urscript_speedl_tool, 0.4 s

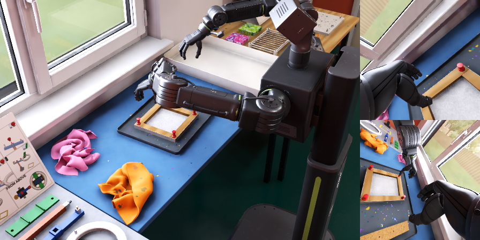R 31 963 1703, -13 99 -1, -94 -12 -30, 43, tips 13 11 105, 18 67 106, 3 67 105, -10 67 102, -23 69 92. L -147 1081 1560, 1 100 -1, 87 -1 -50, 54, tips 12 -6 105, 18 -72 106, 3 -73 105, -10 -73 102, -24 -74 91. Base. Camera 1193, -1 61 79, 100 1 0

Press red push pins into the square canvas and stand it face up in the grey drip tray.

speedl(in_tool([0.001, -0.077, -0.094, -0.05, 0.03, -0.51]), a=5) # right
rq_move(116) # right
set_thumb([0.000, 0.000, 0.000]) # right
set_index([0.000, 0.000, 0.000]) # right
set_middle([0.000, 0.000, 0.000]) # right
set_ring([0.000, 0.000, 0.000]) # right
set_little([0.000, 0.000, 0.000]) # right
speedl(in_tool([0.026, -0.015, 0.094, 0.00, 0.00, 0.00]), a=5) # left
rq_move(82) # left
set_thumb([0.000, 0.000, 0.000]) # left
set_index([0.000, 0.000, 0.000]) # left
set_middle([0.000, 0.000, 0.000]) # left
set_ring([0.000, 0.000, 0.000]) # left
set_little([0.000, 0.000, 0.000]) # left
set_base([0.000, 0.000, 0.000])
